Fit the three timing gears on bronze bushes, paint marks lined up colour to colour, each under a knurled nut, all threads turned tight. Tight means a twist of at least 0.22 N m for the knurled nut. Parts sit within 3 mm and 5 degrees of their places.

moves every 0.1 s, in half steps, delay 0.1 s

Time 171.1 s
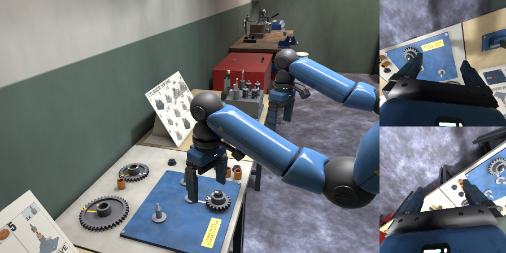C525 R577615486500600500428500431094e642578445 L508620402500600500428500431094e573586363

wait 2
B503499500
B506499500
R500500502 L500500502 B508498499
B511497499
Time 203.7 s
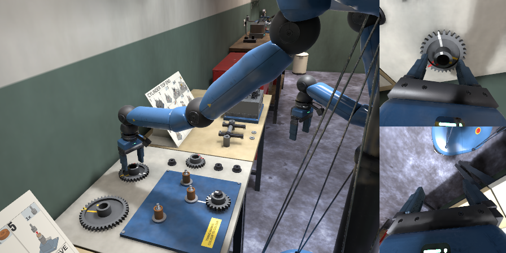C525 R615651532500600500424500435094e667608473 L435665503495600505430500428070e506589461

L502520500
hold
hold
L500498498500500500467
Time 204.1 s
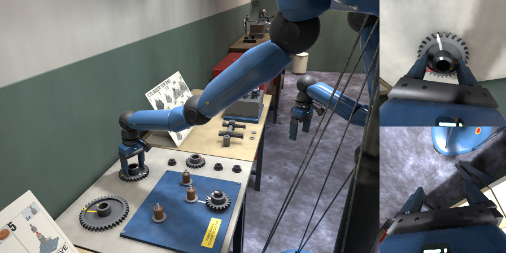C525 R615651532500600500424500435094e667608473 L435670503495600505430500428070e504587462

hold
L500500500
hold
hold
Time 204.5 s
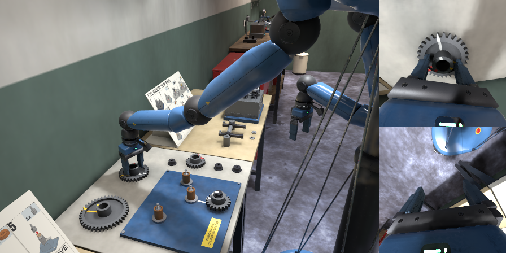C525 R615651532500600500424500435094e667608473 L435670503495600505430500428047e504587462

hold
hold
hold
L500482500
L503460496
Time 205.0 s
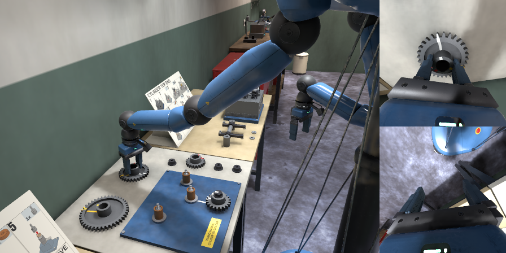C525 R615651532500600500424500435094e667608473 L435669503495600505430500428047e505588462

L510428490500498500500
L529406477
L551414461500498500500
L568438449
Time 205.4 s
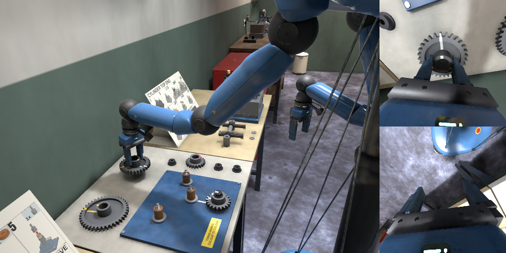C525 R615651532500600500424500435094e667608473 L441653498495600505431500428046e514597456

L578464440500498500500
L580480437500496500500
L583492435
L583494433500498500500
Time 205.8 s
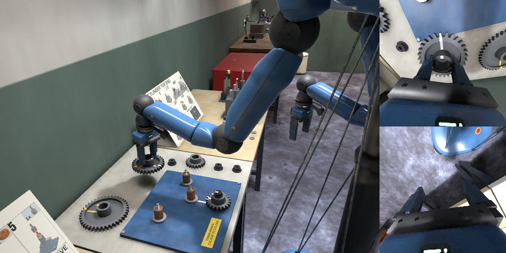C525 R615651532500600500424500435094e667608473 L456649486495600505432500426046e526606448

L583494433500496500500
L585494434
L585494436500498500500
L583494435500498500500
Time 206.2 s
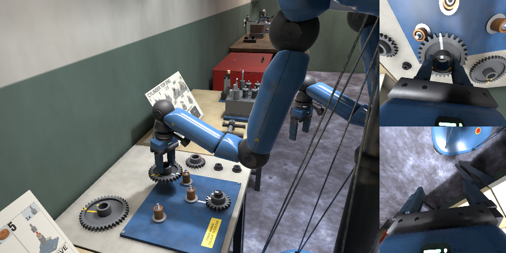C525 R615651532500600500424500435094e667608473 L475649471495600505434500425046e544614438

L580494437
L575494442500498500500
L558494455
L539494469500498500500
